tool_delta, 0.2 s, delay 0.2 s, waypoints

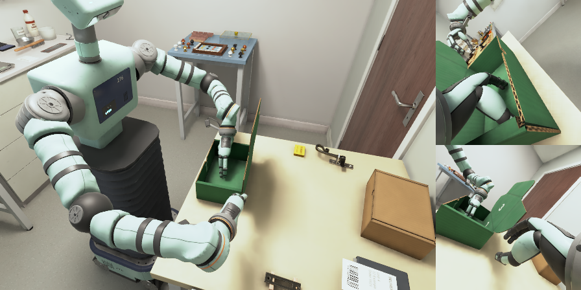R 50 563 414, 16 86 48, 52 -49 70, 30, tips 13 18 104, 18 61 105, 4 61 105. L 25 664 688, 0 100 -2, 5 2 100, 81, tips 14 10 102, 17 -89 104, 4 -90 104. Base. Camera 677, 1 63 77, 100 -1 0

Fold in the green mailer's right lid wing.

R500500500500500500499t500500500i500499500m500500500 L500503508497501499486t498494501i501501500m501513503 B500501500
